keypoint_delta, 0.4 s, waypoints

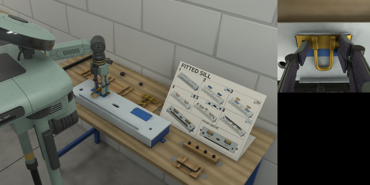R -193 891 1276, -1 100 -3, 76 -1 -65, 54. Base. Camera 976, 0 59 81, 100 -1 0

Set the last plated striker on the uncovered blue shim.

R506474495502499509509500503 B500500500
